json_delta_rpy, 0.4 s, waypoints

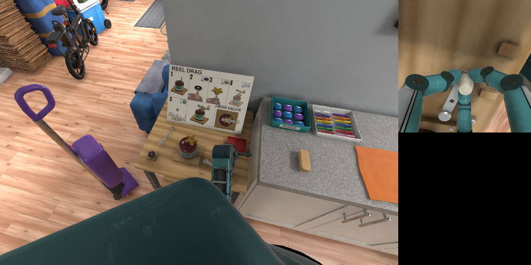R 316 358 26, 0 0 -100, -80 -60 0, 14, tips 0 -14 152, 14 8 152, -14 8 152. Base. Head 66 54. Camera 60 67 807, 24 54 -81, 91 -41 0

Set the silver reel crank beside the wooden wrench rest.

{"arm": {"position": {"x": 0.0, "y": 0.0, "z": 2.0}, "rotation": {"roll": -0.1, "pitch": 0.1, "yaw": 0.0}, "grip": 0.11, "thumb": {"thumb_x": 0.0, "thumb_y": -1.1, "thumb_z": 0.0}, "index": {"index_x": 1.2, "index_y": 1.1, "index_z": 0.2}, "middle": {"middle_x": -1.3, "middle_y": 1.2, "middle_z": 0.2}}, "head": {"pan": -0.5, "tilt": 0.0}}
